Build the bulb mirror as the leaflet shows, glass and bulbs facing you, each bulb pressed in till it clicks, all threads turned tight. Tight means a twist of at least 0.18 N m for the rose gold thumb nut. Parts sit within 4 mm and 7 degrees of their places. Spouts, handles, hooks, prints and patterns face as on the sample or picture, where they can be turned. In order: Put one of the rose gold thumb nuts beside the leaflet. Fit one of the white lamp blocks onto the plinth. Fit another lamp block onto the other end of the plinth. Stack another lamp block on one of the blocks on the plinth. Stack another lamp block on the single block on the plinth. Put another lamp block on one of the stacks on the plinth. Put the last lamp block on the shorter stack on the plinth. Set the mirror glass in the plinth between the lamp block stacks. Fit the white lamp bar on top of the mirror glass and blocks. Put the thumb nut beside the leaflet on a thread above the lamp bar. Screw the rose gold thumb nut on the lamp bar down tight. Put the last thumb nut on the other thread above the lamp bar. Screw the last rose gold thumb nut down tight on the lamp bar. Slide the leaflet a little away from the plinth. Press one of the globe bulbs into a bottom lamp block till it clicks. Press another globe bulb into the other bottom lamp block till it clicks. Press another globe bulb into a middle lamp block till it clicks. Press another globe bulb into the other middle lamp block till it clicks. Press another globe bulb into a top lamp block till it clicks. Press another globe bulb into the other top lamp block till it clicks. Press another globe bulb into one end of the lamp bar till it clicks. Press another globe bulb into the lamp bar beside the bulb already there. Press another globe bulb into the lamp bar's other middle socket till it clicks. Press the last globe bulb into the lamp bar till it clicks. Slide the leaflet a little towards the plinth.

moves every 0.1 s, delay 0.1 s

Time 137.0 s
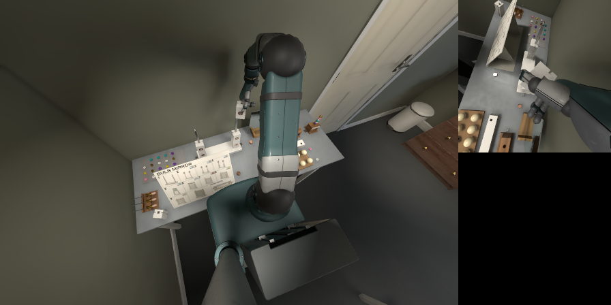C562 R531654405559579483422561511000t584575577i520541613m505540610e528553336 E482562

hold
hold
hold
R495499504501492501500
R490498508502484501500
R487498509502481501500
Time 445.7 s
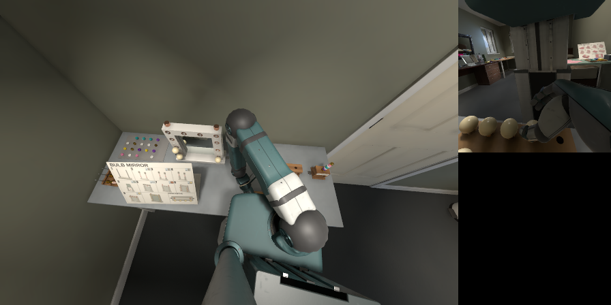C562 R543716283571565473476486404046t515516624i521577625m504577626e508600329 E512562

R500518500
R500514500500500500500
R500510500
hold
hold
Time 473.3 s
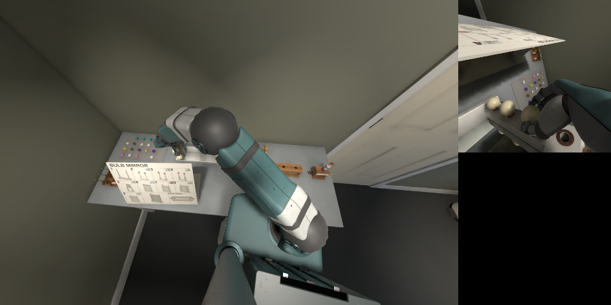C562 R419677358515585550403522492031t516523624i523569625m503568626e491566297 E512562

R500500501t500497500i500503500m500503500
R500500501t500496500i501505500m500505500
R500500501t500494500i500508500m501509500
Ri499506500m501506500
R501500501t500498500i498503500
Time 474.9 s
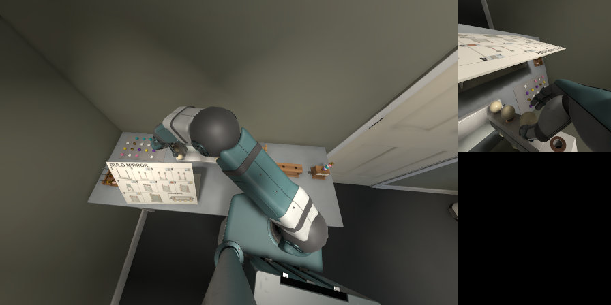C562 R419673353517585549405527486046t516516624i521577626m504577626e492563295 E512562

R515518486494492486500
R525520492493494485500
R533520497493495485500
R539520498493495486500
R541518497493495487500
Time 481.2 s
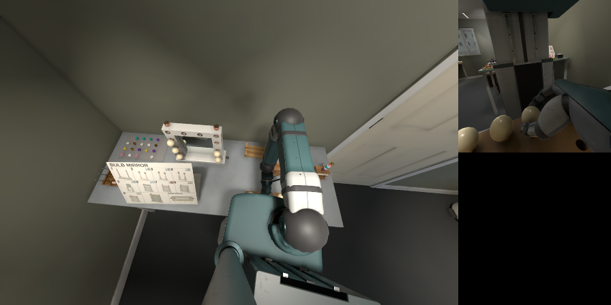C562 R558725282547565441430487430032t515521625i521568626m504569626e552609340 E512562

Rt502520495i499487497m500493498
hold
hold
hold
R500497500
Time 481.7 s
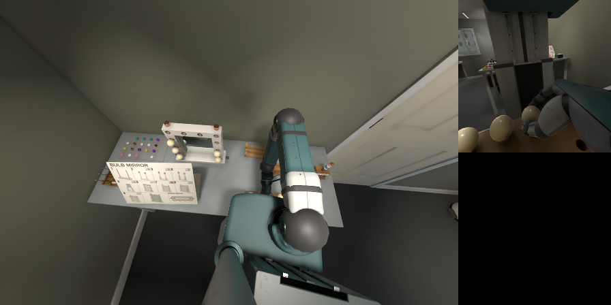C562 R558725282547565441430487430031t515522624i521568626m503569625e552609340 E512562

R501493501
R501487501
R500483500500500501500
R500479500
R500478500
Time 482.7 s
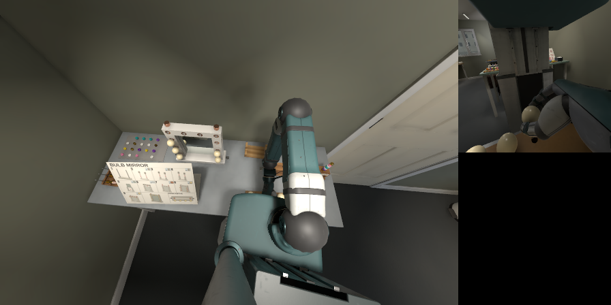C562 R558713282546566441430486430031t515522624i521568626m503569625e552597338 E512562

hold
R499499501501499499500
R497498503502497498500
R493496506505495498500
R490495510508493497500
R486492513511491496500
R483491516513490495500
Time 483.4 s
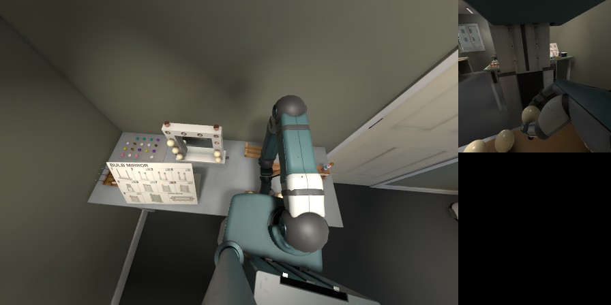C562 R556712285553568449435494424031t515522624i521568626m503568625e545592337 E512562

R480490518515491496500
R478489519516492497500
R477488520518493498500
R475488521519495499500
R474487522519497500500
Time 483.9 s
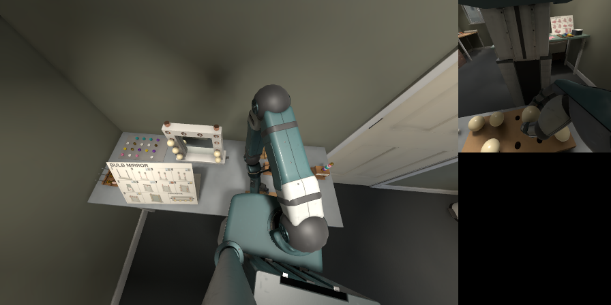C562 R544706297564575483449524417031t515522624i521568626m503568625e523572325 E512562

R474487522518498502500
R474487522518499503500
R472487522519500504500
R472487522519502505500
R472487523518503507500
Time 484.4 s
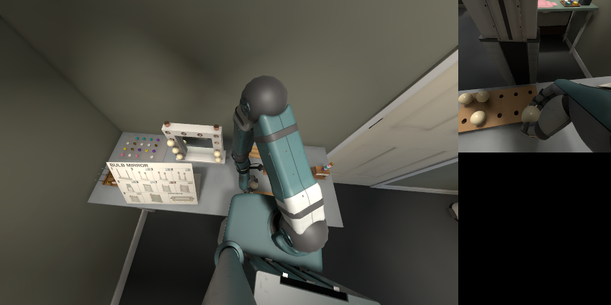C562 R530700309562578508450547427031t515522624i521568626m503568625e517560314 E512562

R473487522517503508500
R473487522517504508500
R473487522516505509500
R473487522516505510500
R473487522516505511500
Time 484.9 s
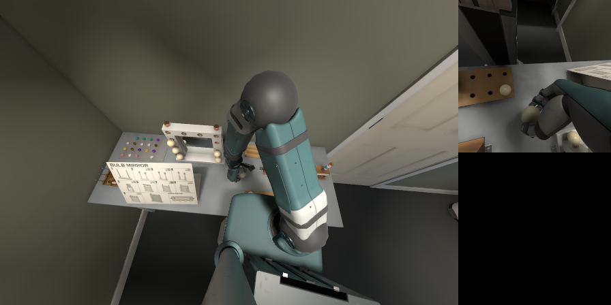C562 R514693321552580530438560449031t515522624i521568626m503568625e516550302 E512562

R472487521515505511500
R472487520514506512500
R472487520514506513500
R472487520513506513500
R472487520512506513500
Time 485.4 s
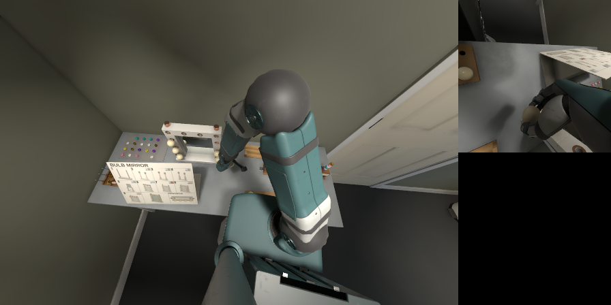C562 R499686333539579547421555473031t515522624i521568626m503568625e517545295 E512562

R473488519512506514500
R474488518512505514500
R478489516510504512500
R482491513507503510500
R488494508505502507500
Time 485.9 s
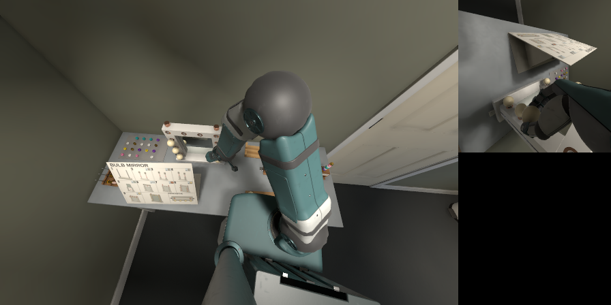C562 R484679344526576560408538492031t515522624i521568626m503568625e516544294 E512562

R492497505503501505500
hold
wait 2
Rt502523494i499483495m501492498
R500499500500500500500t503532489i499478492m501489496
Rt503533489i499477492
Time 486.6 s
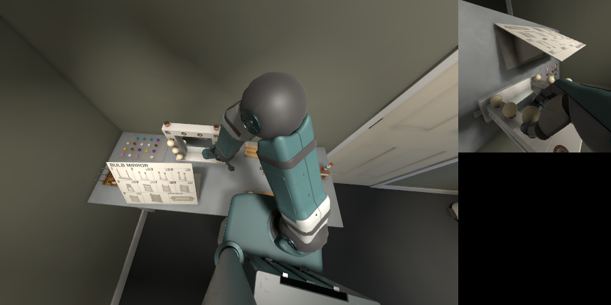C562 R480677347522575563405532496031t515522624i521568626m504568625e515545294 E512562

Rt503534488m501489496
hold
hold
R501500502501501501500
R501500505
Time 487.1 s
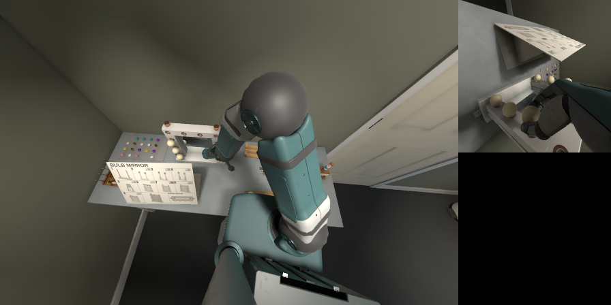C562 R480677347522575563405532496030t515522624i521568626m504568625e516544294 E512562

R501500506
R501500506500501500500
R501500505
R501500504500501500500
hold
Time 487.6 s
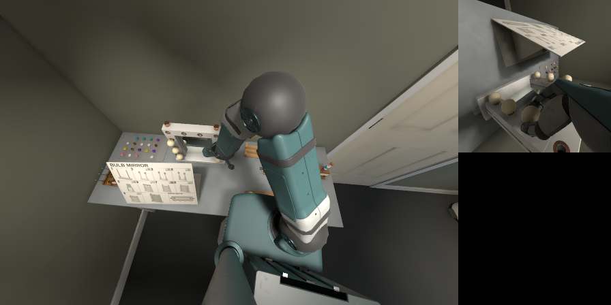C562 R481677350523574563405531498030t516523624i521568626m504568625e516545295 E512562

R500499502
hold
hold
R500500499
R500500496500499500500
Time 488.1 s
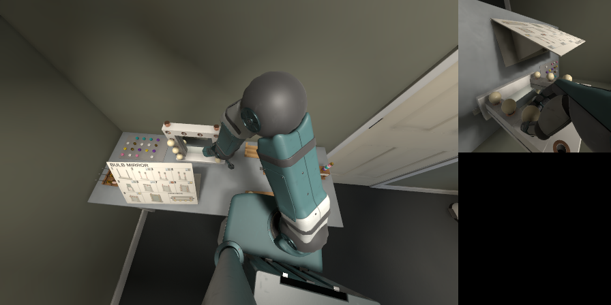C562 R481677350523574563405531498030t516523624i521568626m504568625e516545295 E512562

R500500493
R499499492500499500500
R499499495
R500500498
hold
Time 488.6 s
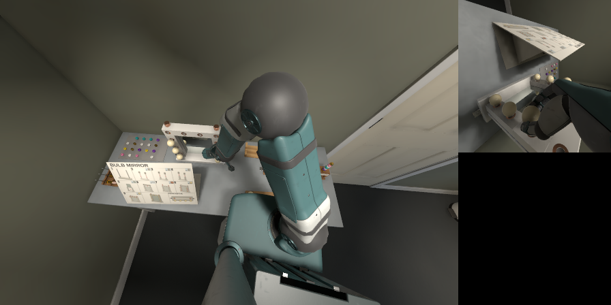C562 R480677347522574563405531497030t516523624i521568626m504568625e516544294 E512562

hold
hold
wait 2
R500500503
R500500505
R500500506500501500500
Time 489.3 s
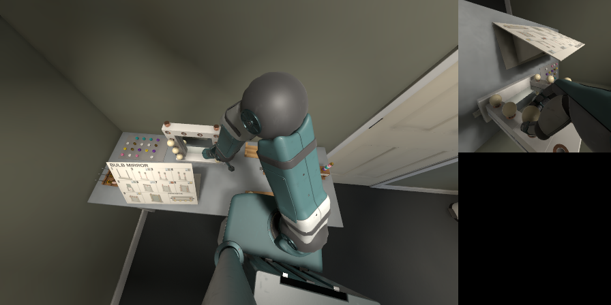C562 R480677347522574563405531497030t516523624i521568626m504568625e516545294 E512562

R501500506
R501500505
R501500504500501500500
hold
hold
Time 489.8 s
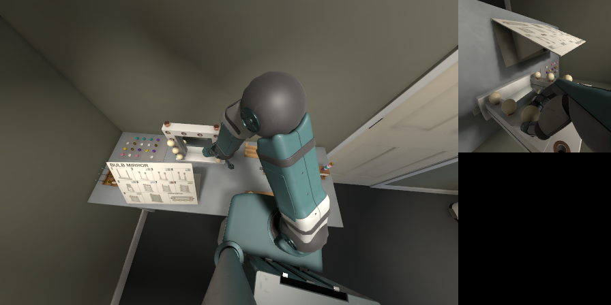C562 R481677350523575563405531498030t516523624i521568626m504568625e516545295 E512562

R502499501
R503499500
hold
R500498501
R499498501
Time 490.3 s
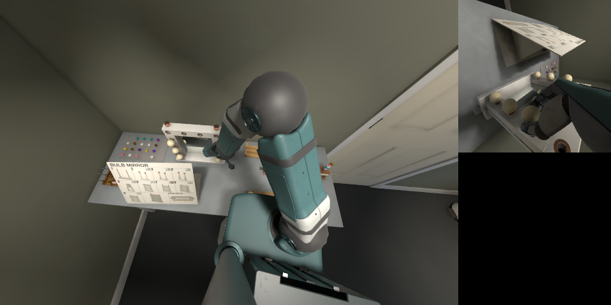C562 R481677350523574563405531498030t516523624i521568626m504568625e516545295 E512562

R498498501
R497499501
R497500501
R498502501501499500500
R499502501
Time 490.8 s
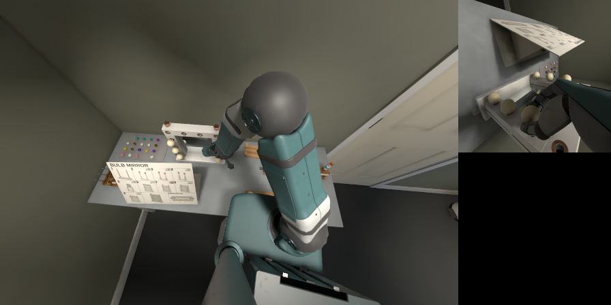C562 R480677350523575563405531498030t516523624i521568626m504568625e516545295 E512562

R500502501500500500500
R500502501
R501502500
R502502500
R503501500500501500500
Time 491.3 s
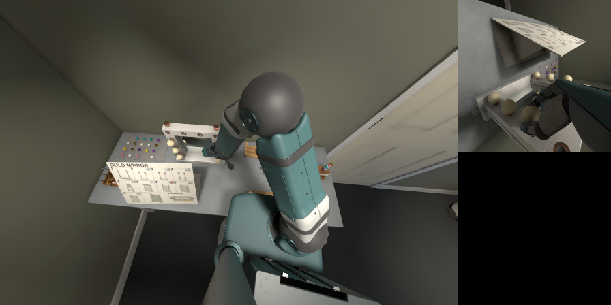C562 R480678350522574563405531498030t516523624i521568626m504568625e515546295 E512562

R503499500
R502498499
R501498500
R500498501
R499499502
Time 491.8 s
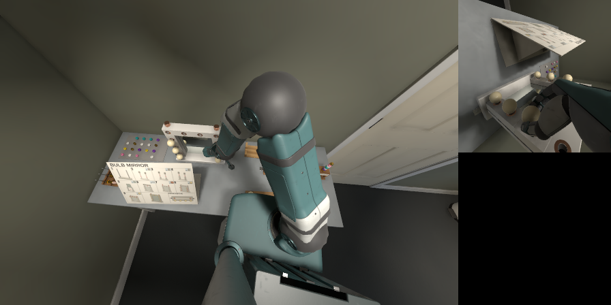C562 R481678350523574563405531498030t516523624i521568626m504568625e516545295 E512562

hold
R499500502
hold
hold
R500499501
hold
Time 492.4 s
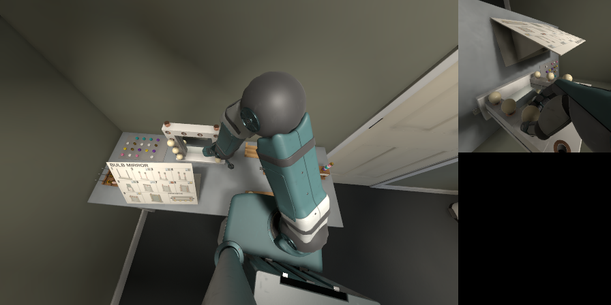C562 R480677350523575563405531498030t516523624i521568626m504568625e516545295 E512562

hold
R500500503
R501500506
R501499509500501500500
R501499512500502501500
